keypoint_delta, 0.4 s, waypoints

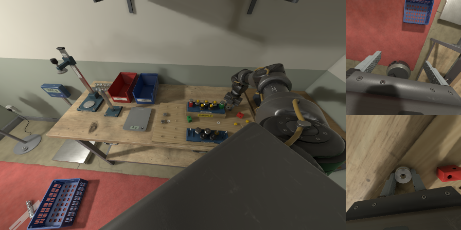R 432 676 622, 0 100 1, 73 1 -68, 39. L -867 485 -124, -1 100 1, 9 -1 100, 110. Base. Head -32 52. Camera 702, -1 78 63, 100 1 0

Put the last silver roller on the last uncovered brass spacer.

R499465498508500493493500507 L501504499501501498501499498
